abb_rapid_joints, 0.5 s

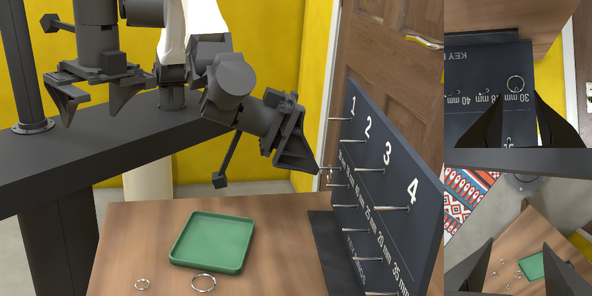R joints 47 27 69 86 91 48, 277 -24 187, -1 -4 -100, 2 100 -4, 75. L joints 26 25 114 -2 152 45, 515 230 102, 67 66 -34, -71 71 -3, 46. Camera 871 -315 436, -65 63 -44, 69 72 1
T_ROB_R: MoveAbsJ [46.9,26.7,69.2,86.4,90.9,47.9], vmax, fine, tool0;
T_ROB_R: g_MoveTo 75.0;
T_ROB_L: MoveAbsJ [25.9,24.9,113.8,-2.1,152.2,45.2], vmax, fine, tool0;
T_ROB_L: g_MoveTo 46.0;

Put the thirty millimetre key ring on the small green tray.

T_ROB_L: MoveAbsJ [22.3,29.2,111.2,-6.4,149.4,38.9], vmax, fine, tool0;
